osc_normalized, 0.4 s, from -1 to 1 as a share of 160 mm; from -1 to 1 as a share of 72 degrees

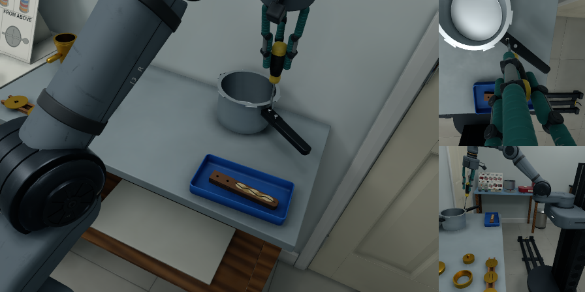R 698 -130 260, 22 -4 -97, 71 -67 19, 33. Base. Camera 66 -242 592, 68 23 -69, 41 -91 10

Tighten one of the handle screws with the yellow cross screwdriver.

[0.000, -0.003, 0.005, 0.137, -0.030, -0.662, 1.00, 0.000, 0.000, 0.000]
